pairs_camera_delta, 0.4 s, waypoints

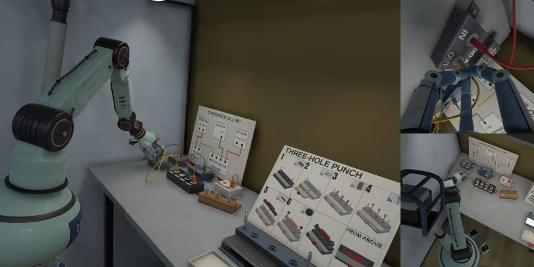R -201 101 1506, 50 63 59, 59 -75 30, 2, tips 0 -6 142, 10 3 143, -10 3 144. Base. Camera 539, 7 -97 -23

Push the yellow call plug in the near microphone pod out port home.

position x=+0 y=-1 z=+0 grip=+9 thumb thumb_x=+0 thumb_y=-6 thumb_z=+5 index index_x=+2 index_y=+4 index_z=+3 middle middle_x=-1 middle_y=+3 middle_z=+3 | base forward=+0 left=+0 turn_left=+0.0
